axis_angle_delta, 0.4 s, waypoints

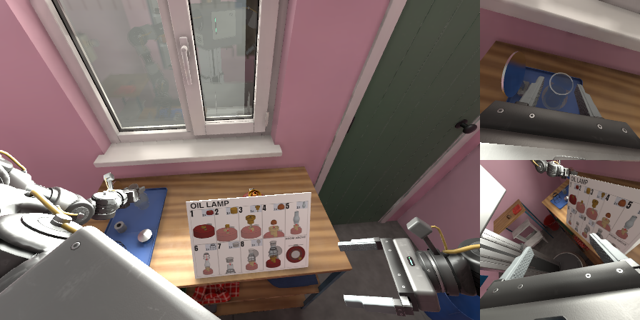R 348 -90 1136, -26 81 -53, 96 15 -24, 110. L 360 692 909, 66 44 -61, 56 -83 0, 60. Base. Camera 123 40 1575, 64 35 -68, 48 -88 0

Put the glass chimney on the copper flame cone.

right position: 0.0 0.0 0.0
left position: 0.7 0.4 -1.0; rotation: 0.30 0.83 0.46 0.1
base: 0.0 0.0 0.0
